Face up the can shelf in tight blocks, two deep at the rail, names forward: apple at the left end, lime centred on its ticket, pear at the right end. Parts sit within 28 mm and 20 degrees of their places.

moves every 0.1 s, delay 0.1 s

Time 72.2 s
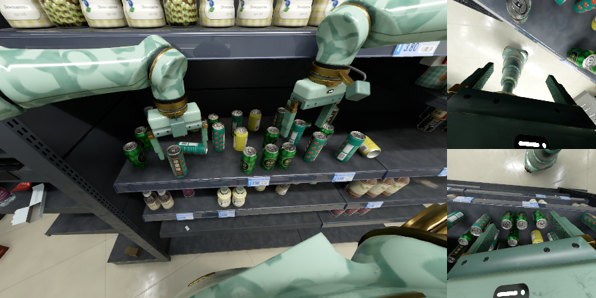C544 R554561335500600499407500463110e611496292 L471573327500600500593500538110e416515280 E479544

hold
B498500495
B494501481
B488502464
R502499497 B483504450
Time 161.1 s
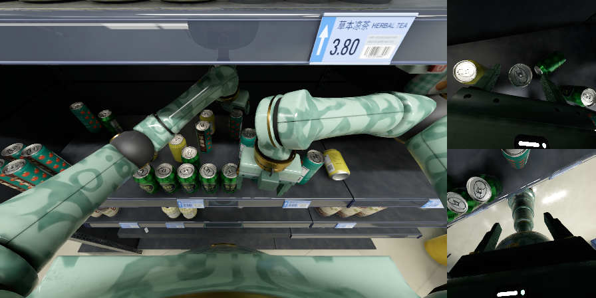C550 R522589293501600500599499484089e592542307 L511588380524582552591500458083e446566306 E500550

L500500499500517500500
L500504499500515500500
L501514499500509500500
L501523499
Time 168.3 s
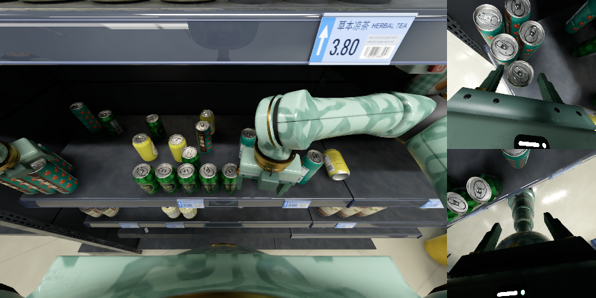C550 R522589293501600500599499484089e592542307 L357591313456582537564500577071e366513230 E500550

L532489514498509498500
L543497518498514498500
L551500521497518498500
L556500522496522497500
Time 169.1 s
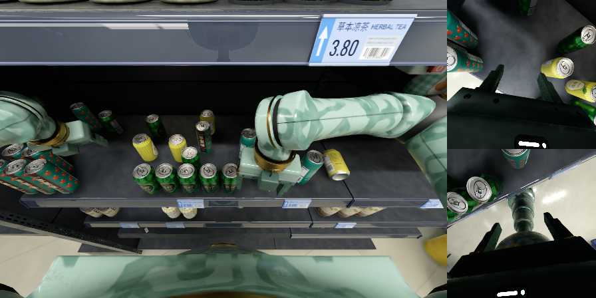C550 R523589293501600500599499484089e593542307 L402589331490589545597500523073e366554248 E500550

L554500519494528499500
L553500518494528500505
L551500518495528500500
L551500517495528500503e532516542
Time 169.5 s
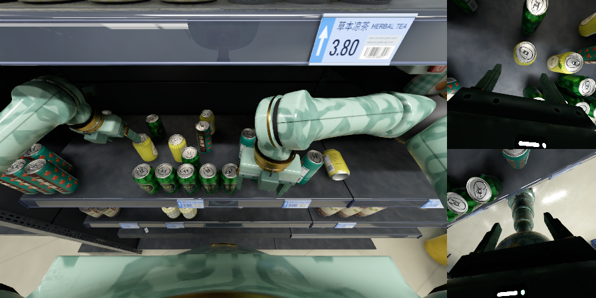C550 R522589293501600500599499484089e592542307 L425589340508593536598500479083e376566267 E500550

L551500517495528501500e535512542
L551500517495527502500e537506541
L551499517495526503500e540502540
L552499517496525503500e543500537
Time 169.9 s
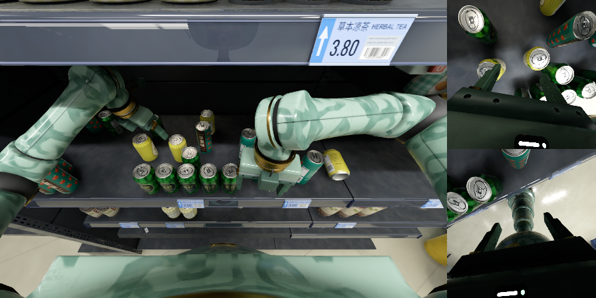C550 R522589293501600500599499484089e592542307 L445589347516596525584500445083e393569286 E500550

L552500518497524503500e546498534
L552500518498522503500e549496531
L552500518498519503500e551494527
L545499516499515502500e547494520
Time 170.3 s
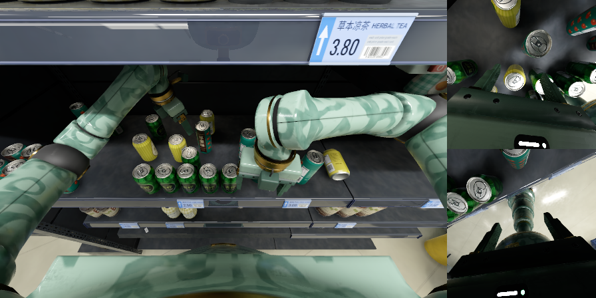C550 R522589293501600500599499484089e592542307 L469589356518598513560500420083e414567301 E500550

L534500513499510501500
L520500508500505500500
L507500503
L500500500
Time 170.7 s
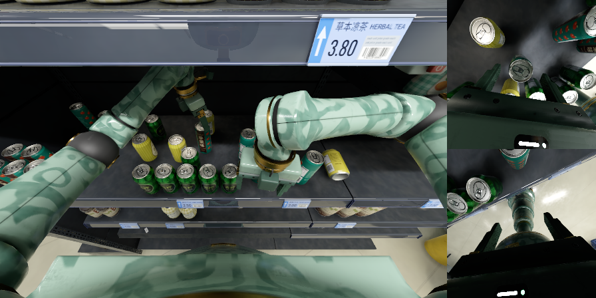C550 R522589293501600500599499484089e592542307 L479589360518598510551500414083e425565304 E500550

hold
hold
hold
L500514500
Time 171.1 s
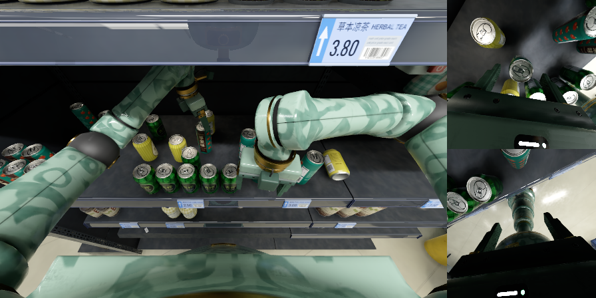C550 R522589293501600500599499484089e592542307 L479590360518598511552500414083e425565304 E500550

L500527500
L500527499
L499520499
L500513500
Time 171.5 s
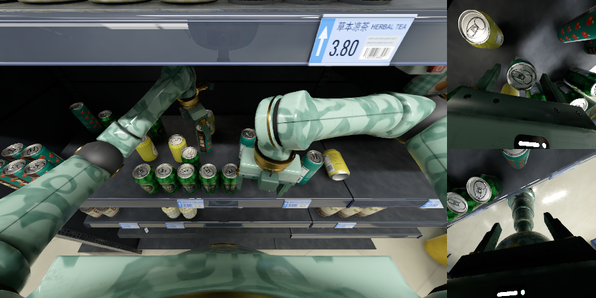C550 R523589293501600500599499484089e593542307 L479600360518598511552500414083e426572301 E500550

L500507500500500500460
L500503499500500500460
L500501499500500500460
L500500500500500500490
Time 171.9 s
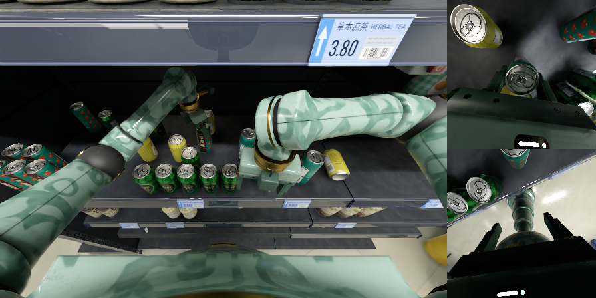C550 R522589293501600500599499484089e592542307 L479602360518598511552500414057e426573301 E500550

L499499500500500500490
L495491501500500500490
L489483503
L476484508500499500500e490492502
L464490512500498500500
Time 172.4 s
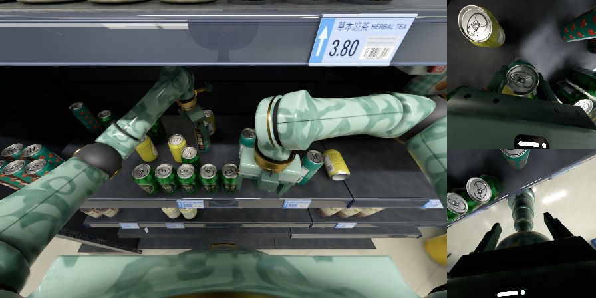C550 R522589293501600500599499484089e592542307 L475598361518598511552500414057e423571301 E500550

L457495513
L455498511501498500500
L456499505500498500500
L458498497500498501500
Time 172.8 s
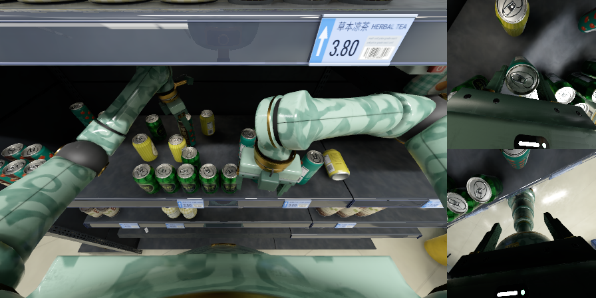C550 R523589293501600500599499484089e593542307 L456597366518598511554500416057e414569299 E500550

L462498487500497501500e472505485
L466498478500497500500
L473499470500498500500
L482499465500498500500
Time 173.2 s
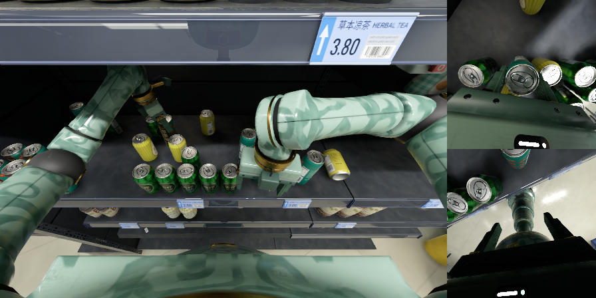C550 R522588293501600499599499484089e593542307 L440596359517598512558500418057e400571290 E500550

L490499463500498500500
L494499463499498500500
L491499463499497500500e475500475
L483499465
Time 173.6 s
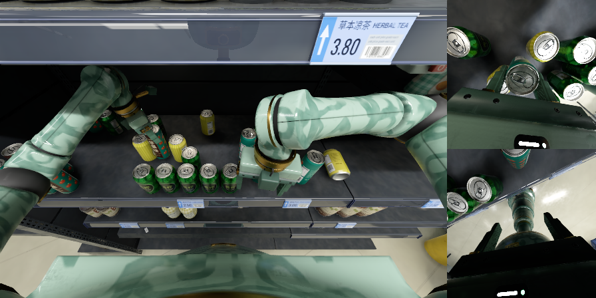C550 R522588293501600499599499484089e593542307 L435597344516598513560500420057e388571279 E500550

L473499471499498500500
L465499478499497500500
L459499486500497500500e479493470
L455499492500497500500e482494472
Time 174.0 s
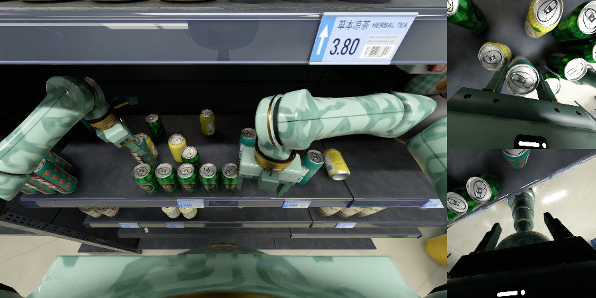C550 R523588293501600500599499484089e593542307 L422597332516598513564500423057e377569266 E500550

L448500495500496500500e483491473
L442499497500496500500e485489475
L439498498500496501500e488489479
L438499498500496501500
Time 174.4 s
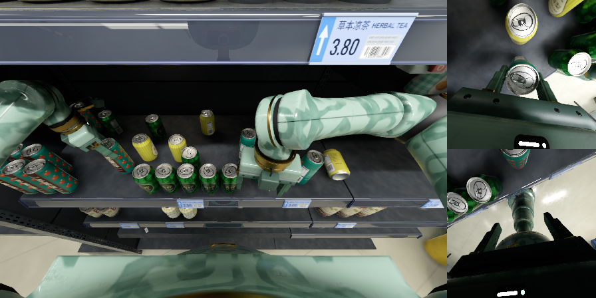C550 R523589293501600500599499484089e593542307 L394597330516598514568500427057e371565254 E500550

L439499499500497501500
L440498499500497501500
L444499499500497500500e499497499
L451499498500498500500e501501504
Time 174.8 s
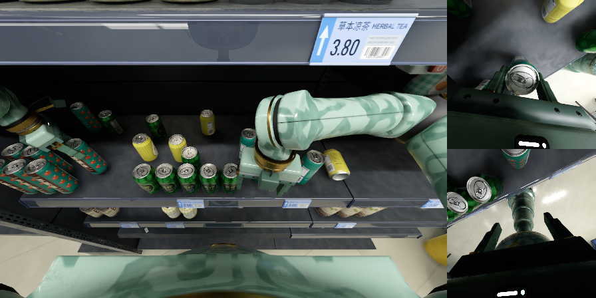C550 R523589293501600500599499484089e593542307 L371597329515598515571500430057e369561251 E500550

L466502498500499501500e501501504
L481505499
L492503500
hold
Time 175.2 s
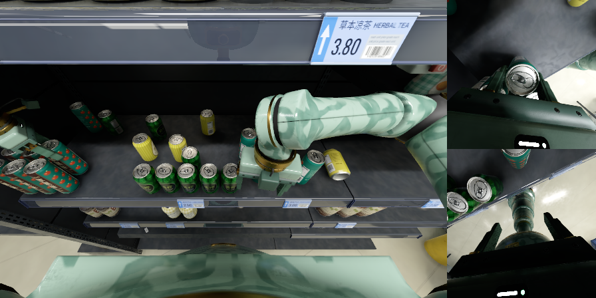C550 R523588293501600500599499484089e593542307 L357598328515598515572500430057e369562252 E500550

hold
hold
L500504499
L499509498
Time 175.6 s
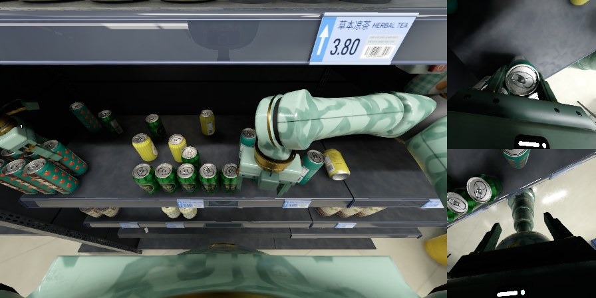C550 R523588293501600500599499484089e593542307 L357599328514598515572500431057e369562252 E500550

L499508498
L500504499
L500501499
L501502499500500500514
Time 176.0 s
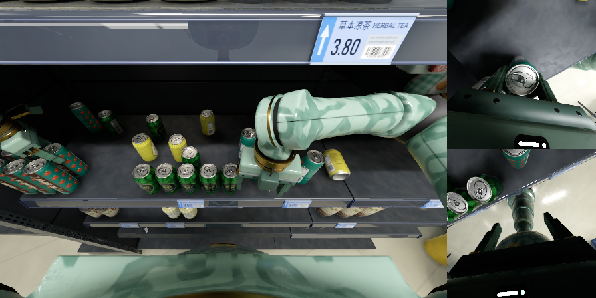C550 R523588293501600500599499484089e593542307 L357602328514598515572500431057e370564252 E500550

hold
hold
hold
L501498500
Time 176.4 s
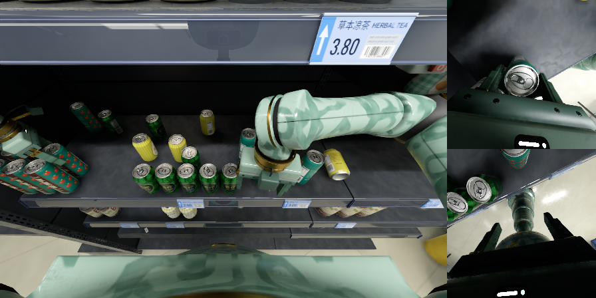C550 R523589293501600500599499484089e593542307 L357603328514598515572500431071e370564252 E500550

L503489501500499500500
L507481505500498500500
L515483512500495500500
L524490519500492500500
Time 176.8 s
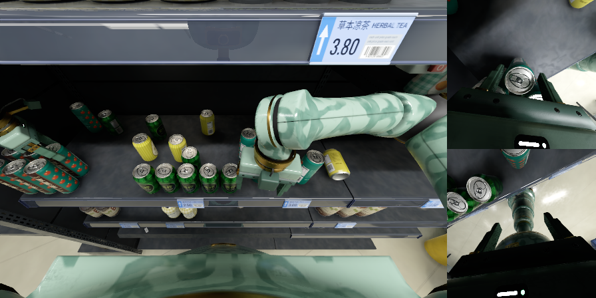C550 R523588293501600500599499484089e593542307 L360597331514598516575500434071e369561254 E500550

L534496526500486500500
L541498532500481500503e514509526
L543499533500478500500e518510530
L543499533500476500509
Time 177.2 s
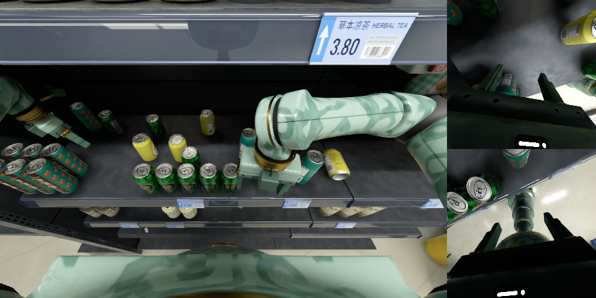C550 R522589293501600500599499484089e592542307 L377596344509598518590500456074e375565265 E500550

L542499533501474500500
L541500532501474500509
L540500531500474499500
L541499532500474499500
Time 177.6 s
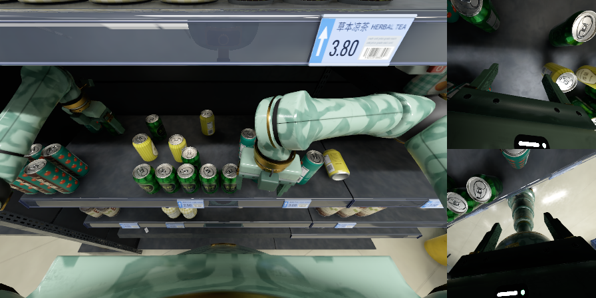C550 R523589293501600500599499484089e593542307 L397596361500598520600500499092e385566280 E500550

L542499532501476500500
L543499532501478500500
L540500530500481500500
L535500526500486500500
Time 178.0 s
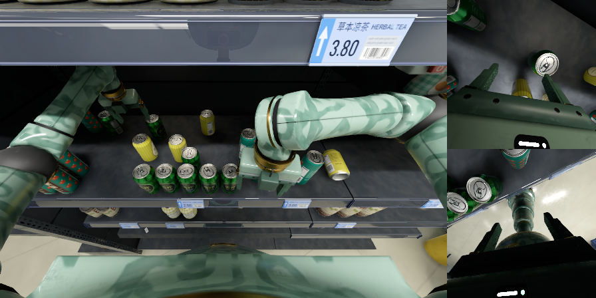C550 R522589293501600500599499484089e592542307 L415596375493598519595501530092e401563295 E500550

L525502518501491500500
L515505511501495500500
L506504504
hold
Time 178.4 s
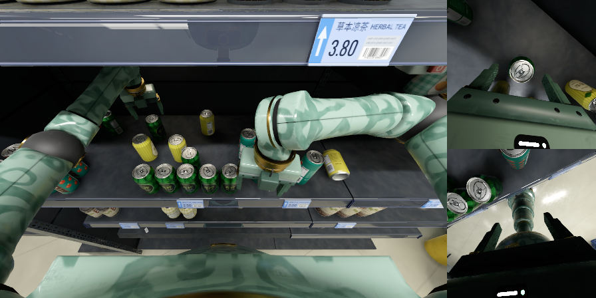C550 R522589293501600500599499484089e592542307 L421597380492598519593501536092e409561301 E500550

hold
hold
L500515500
L500530499
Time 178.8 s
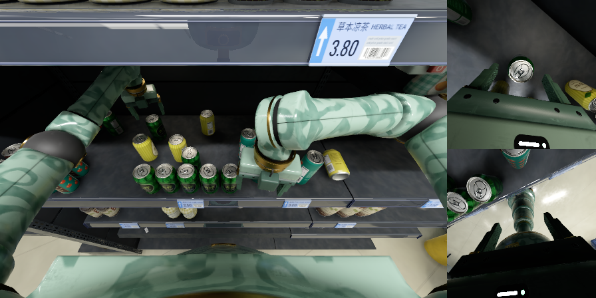C550 R522589293501600500599499484089e592542307 L420602380492598519593501536092e409562300 E500550

L500530499
L500523499
L500515499
L500508499500500499460
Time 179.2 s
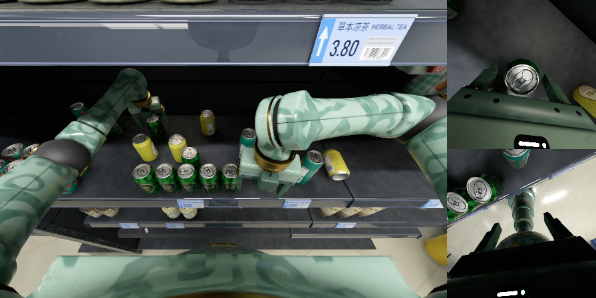C550 R523589293501600500599499484089e593542307 L420611380492598519593500536091e410567299 E500550

L501502500500500499460
L501500500500500500460
L500500500501500500490
L501498500501500500490
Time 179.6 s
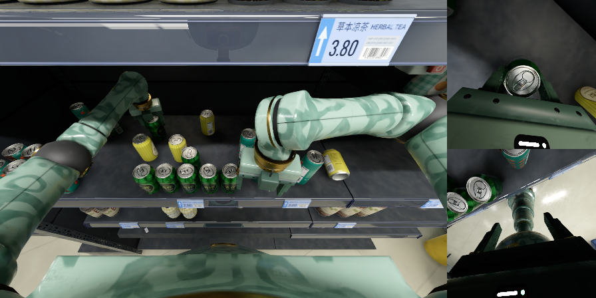C550 R522589293501600500599499484089e592542307 L420612380493598520593500536065e410567299 E500550

L504491499500501500490
L510483497500502500500
L521484492500505500500
L534489488500509500500
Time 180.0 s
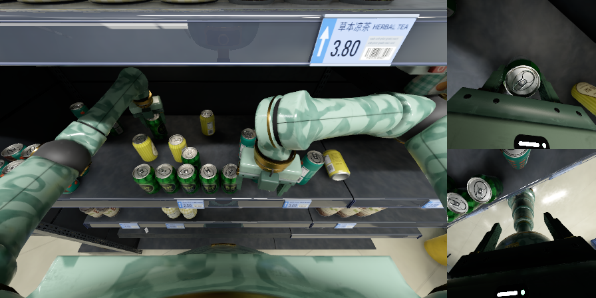C550 R523589293501600499599499484089e593542306 L425607378493598520595500532065e410567298 E500550

L545495484500515500500
L552498482500520500500
L554499482500523500500
L552498482500524500500e517511501
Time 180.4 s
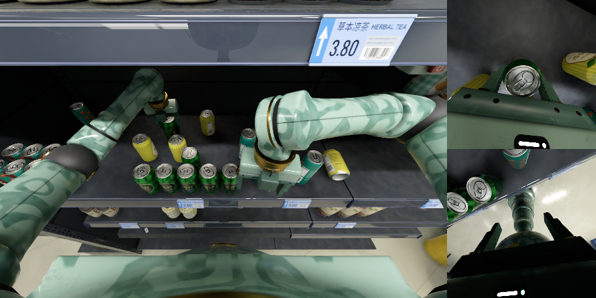C550 R522589293501600499599499484089e592542307 L447606372499598521600500505065e414571298 E500550

L546499481500522500500e515510500
L540499481500520500500
L535498480500519500500
L532499476500519500500
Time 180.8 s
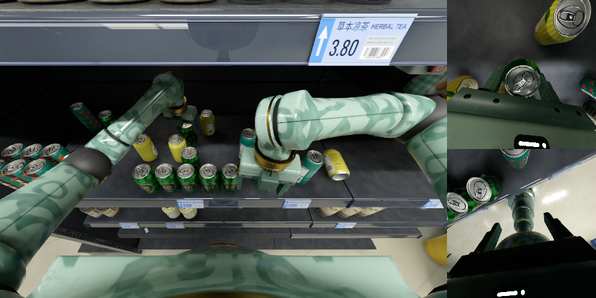C550 R522589293501600500599499484089e592542307 L467606362506598521595501470065e419574298 E500550

L533499470500520499500
L535498464499522499500
L533499462499520500500
L529499463500517500500
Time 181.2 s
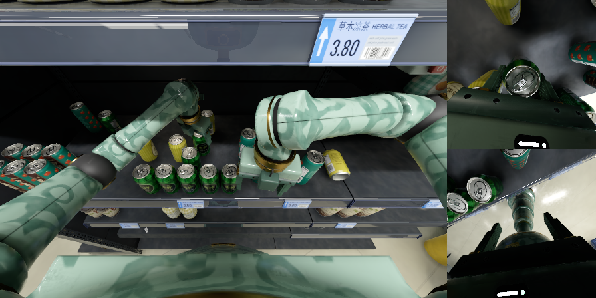C550 R522589293501600500599499484089e592542307 L482606347512598517582500442065e421577297 E500550

L522499464500514500500e502508496
L514499466500510500500e499507495
L508502474499506500500
L503505484499503500500
